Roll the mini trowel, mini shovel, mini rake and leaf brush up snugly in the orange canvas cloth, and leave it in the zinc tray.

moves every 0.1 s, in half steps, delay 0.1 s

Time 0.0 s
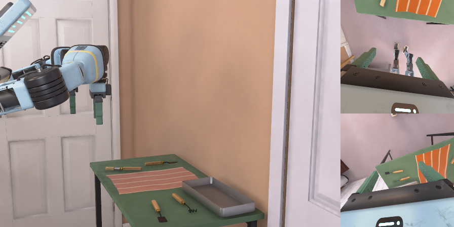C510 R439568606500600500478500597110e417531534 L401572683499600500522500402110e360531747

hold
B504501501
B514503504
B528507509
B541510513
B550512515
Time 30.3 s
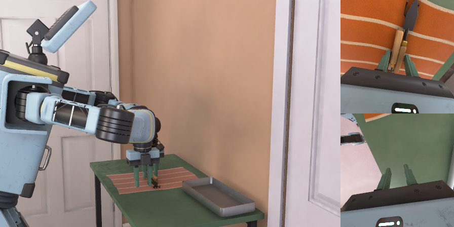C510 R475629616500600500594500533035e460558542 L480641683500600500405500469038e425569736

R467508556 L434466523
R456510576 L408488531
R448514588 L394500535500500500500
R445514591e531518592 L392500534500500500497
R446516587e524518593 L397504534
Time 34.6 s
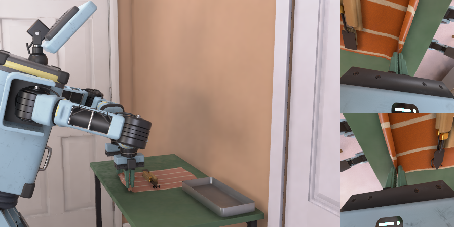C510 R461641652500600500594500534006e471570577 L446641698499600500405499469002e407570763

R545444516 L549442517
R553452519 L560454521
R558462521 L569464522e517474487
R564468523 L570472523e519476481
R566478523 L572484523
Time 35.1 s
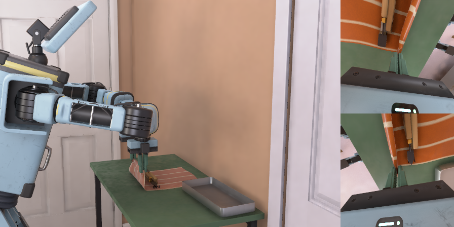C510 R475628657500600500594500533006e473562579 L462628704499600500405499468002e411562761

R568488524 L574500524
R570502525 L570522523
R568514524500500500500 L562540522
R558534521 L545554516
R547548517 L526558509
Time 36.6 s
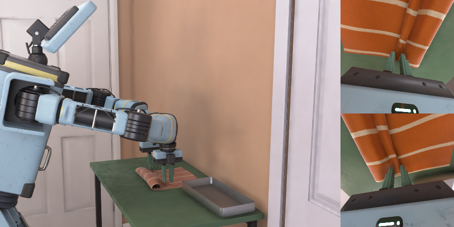C510 R498641665500600500594500533017e471569594 L482641710499600500405500469017e418568750

R528470512 L527470507
R543476515500500500506 L542476513500500500505
R557490520 L557490520
R565504525 L566504523
R558510523500500500505 L557510520500500500506
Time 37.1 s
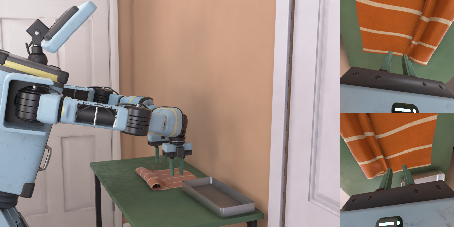C510 R509636669499600500594501533028e471566602 L493636714499600500405499468028e422566744

R540506514 L536508513
R525504509 L523504508
R521504507 L521504505
R521504507 L521504505
R521504507 L521506507
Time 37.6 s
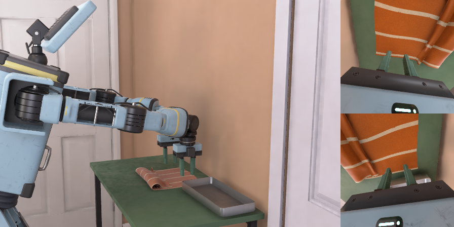C510 R519637672499600500594501533033e466567617 L502637717499600500405499469034e428567730

R517504506 L523504508501500498500
R509502503e467498556 L517504506e514498418
Re480498533 L508502503e509498433
Le504498472
hold
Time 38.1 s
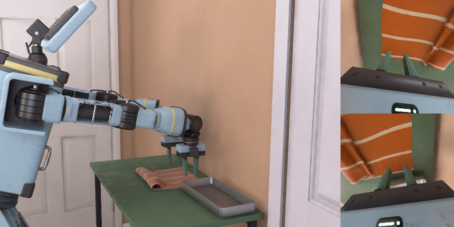C510 R522638673500600500594500533033e459566631 L506638718500600500405500469034e431567713

hold
hold
hold
Le501500490
Re510500484 Le502500482
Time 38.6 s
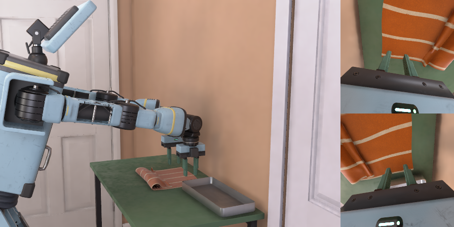C510 R522638673500600500594500533033e459566631 L506638718500600500405500469034e431567713

Re514502477 Le502500482
R501500498500502500500e514502477 Le502500484
R500500500e517502476 Le503502484
Re512502485
hold
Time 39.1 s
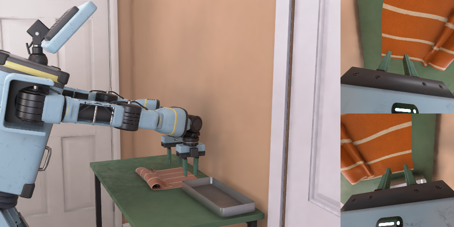C510 R522638673500600500595500533033e461567628 L507638718500600500405500469034e432567708

hold
hold
hold
L500502500
hold
hold
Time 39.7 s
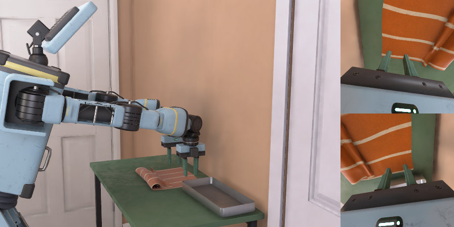C510 R522638673500600500595500533033e462567627 L507638718501600500405501469034e432567706

hold
hold
L502500501
L504498499
L504496499
L504494499e498496525
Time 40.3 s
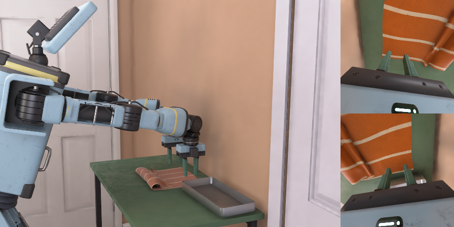C510 R522638673500600500595500533033e462567627 L507638718501600500405501469034e432567710

L503494499e496498535
Re500500500 L498494499e494498547
L494494498e491496550
L491496497e490496545
L488498498e490496545
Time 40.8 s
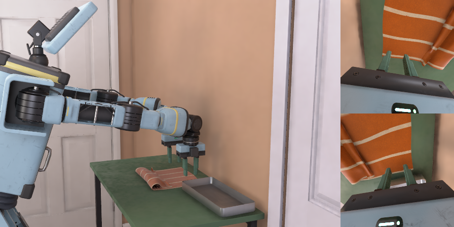C510 R522638673500600500595500533033e463567626 L506636718500600500405500469034e431566720

L486496497e490496541
L486498497
L490498499
hold
hold
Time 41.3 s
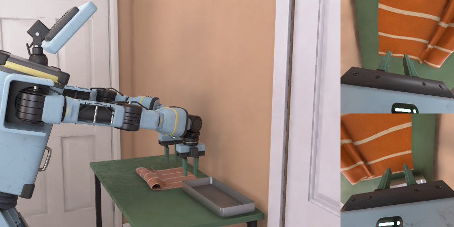C510 R522638673500600500595500533033e462567627 L503636717500600500405500469034e429566730

hold
R500498500 L500498500
R500496500e516502480 L500496500
Re524506468
Re527510465 Le503506522
R502496501e529510466 L502494501e503506527
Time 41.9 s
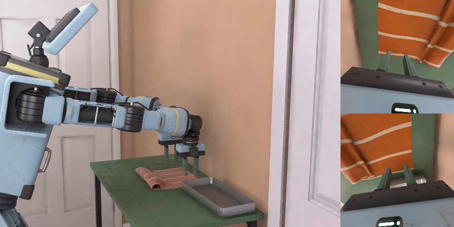C510 R522638673500600500595500533033e465568623 L503636717500600500405500468034e429566732

R502496501e528514468 Le505514529
Re528516470 Le505516529
Re525518473 Le506516525
Re523520476 Le505520523
Re520522479 Le503522522
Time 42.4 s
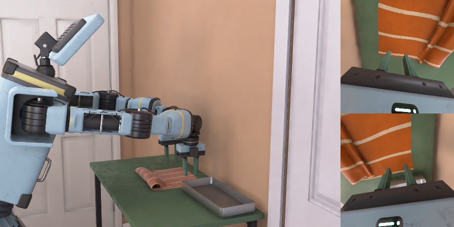C510 R522637673500600500595500533033e472572615 L503636717500600500405500468034e430570739

Re517524483 Le504524518
R500498500e516522484 Le503522516
Re513522488 Le504522512
Re512520491 Le502520511
R500500500e509520493 L500500500e503520510
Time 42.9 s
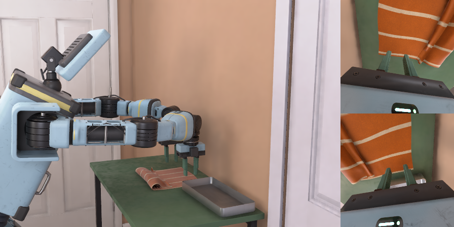C510 R522637673500600500595500533033e477578610 L503635717500600500405500468034e431577745

Re506520494 Le502520507
Re506516496 Le502516505
R500502500e505514498 Le502514505
Re503512497
Re503508499 L500502500e501508503
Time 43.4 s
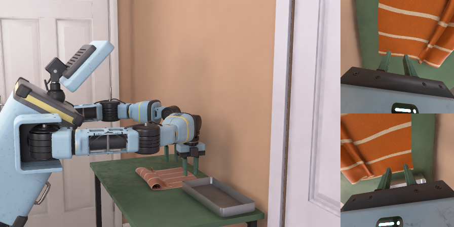C510 R522638673500600500595500532033e479583609 L503636717500600500405500468034e432582747

Le502506501
hold
hold
hold
R500504500500498500503 L502502501500502500503
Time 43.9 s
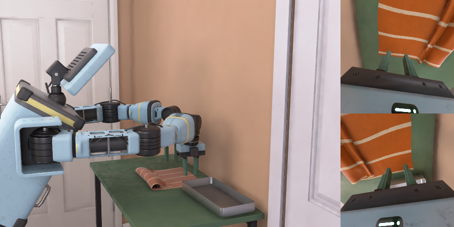C510 R522637673500600500595500532033e480584608 L503636717500600500405500468034e432583747

R511510506 L517510506
R524516511 L538522511
R526524511 L543534511
R522532510 L533542509
R513534507 L519542507
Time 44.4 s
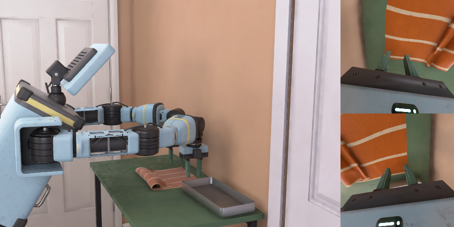C510 R526640675500600500594500533036e478586614 L510640719500600500405500469037e435585740

R504530501 L506540502
R501520498 L500530500
R501514498 L500526500500500500497
L500522500499500502490
R502512501499500502490 L500518500
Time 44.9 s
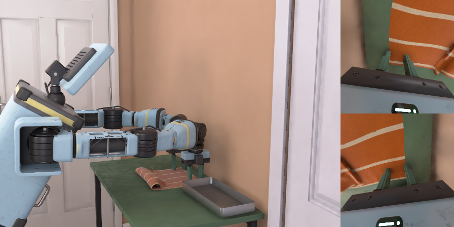C510 R527646675500600500594499533036e477588617 L512646720500600500405500469034e437588736

R500512500 L498516499
R497510497500500500490 L494514498500500500490
R493510495500500500490 L492514497
R493508495499500502490 L492512499499500502491
R491508497 L490512499499500502500
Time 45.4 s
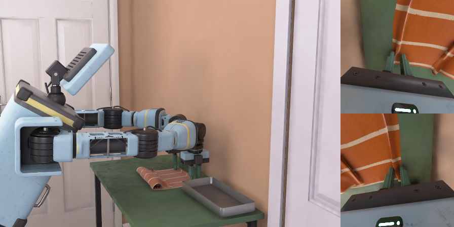C510 R526646675501600500594499534016e478589615 L511646719501600500405501469017e436588737

R492508497500500500495 L492512499500500500495
R491508497500500500495 L490512499
R491508495 L490512499
hold
L496514501
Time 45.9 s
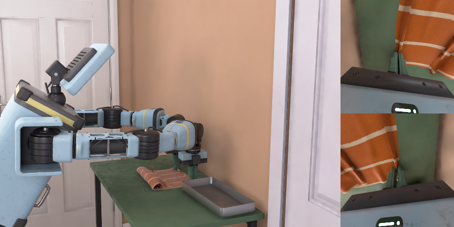C510 R524646674501600501594499533006e479589612 L509646719501600500405501470002e435588741

hold
hold
hold
R491492497 L488494498
R481470493497500501500 L479474495
R474444489 L473448493
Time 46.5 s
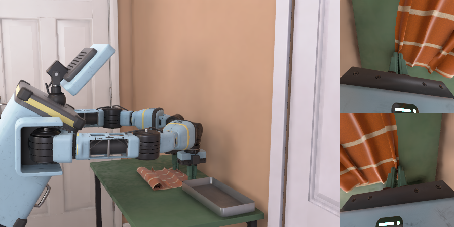C510 R523645674500600500594500533006e479588610 L508645718500600500405500470002e434588742

R467432486 L465432490
R457436485 L456432487
R449444482 L448442484
R442454477 L441452481e476472538
R437460475 L435460479
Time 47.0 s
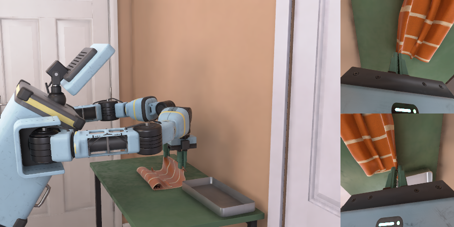C510 R511628670501600500594499533006e481581600 L496628714501600500405501469002e429582751

R433466474 L431466478
R432468476 L431468478
R428480475 L428480477
R427492472 L426490476
R427502472 L424502475e479496524
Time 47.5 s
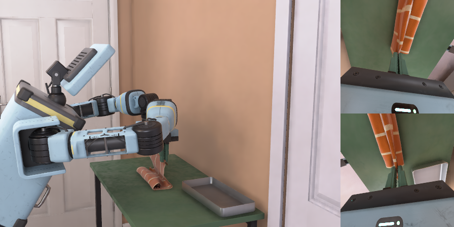C510 R492620663501600500594499534006e482578589 L477620708501600500405501469002e423577761

R427512472 L426512476
R433528474 L430526477
R440544477 L437542480
R452558481 L450558485
R463566485e500528489 L461568490
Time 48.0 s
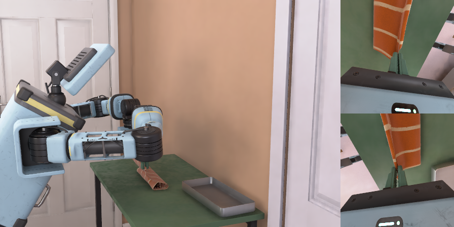C510 R474627657500600500594500534006e481581581 L458627702501600500405501469002e417580767

R476564489 L475564493e493528508
R487556493 L486556497
R497546497 L496546501
R501540498500500500508 L497540501502500501514
R503522499 L501522503502500501512
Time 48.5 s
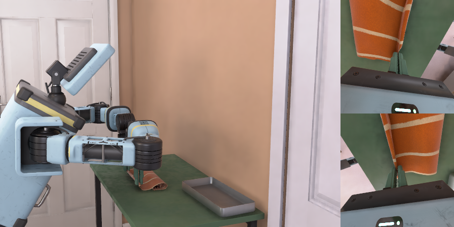C510 R469641655500600500594500534007e481588579 L454641700500600500405500470002e416588768

L500508500500500500500
R500502500 L500502500
R499498502498500499503 L500498500
R496482501 L496484499
R492464499500500500508 L490466499500500500507
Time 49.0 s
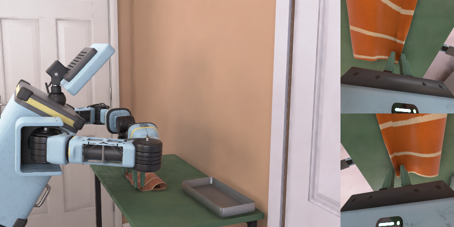C510 R469643655500600500594500534017e481589579 L453643700500600500405500469014e416589768

R492452506 L487452502
R498452523499500502517 L485446512500500500512
R517470555 L485452543
R535492582499500502521 L484460575499500502508e443474546
R543500596 L485464590
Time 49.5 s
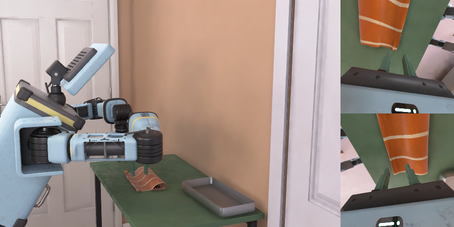C510 R471633663499600500594501533049e482584585 L450630707500600500405500469037e412583772

R541500593500500500512 L483464591499498502508
R532500573 L482464591
R522502550 L484466586502500501504
R512502526 L487474567
L492482546
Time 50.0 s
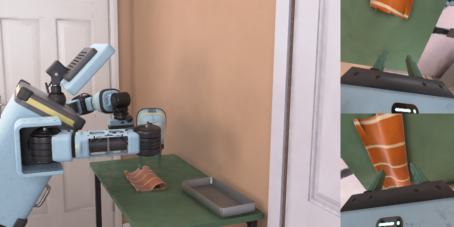C510 R479633683499600499594501533068e480583606 L445620731499600499405499469050e393579784

L496490522
L500496506
R502500501
hold
hold
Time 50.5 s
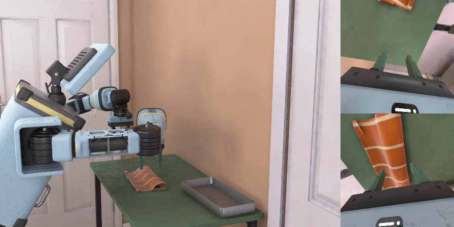C510 R480633683499600499594501533068e480583606 L445618736499600500405499469050e388579786

hold
R500516500500500500496
R502534501
R502542501
R500542500
R500540500
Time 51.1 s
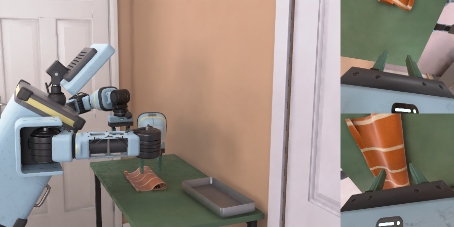C510 R480639683499600499594501533064e480587606 L445618736499600500405499469050e389579786

R500534500500500500479
R496520499
R492506497
R494500498
hold
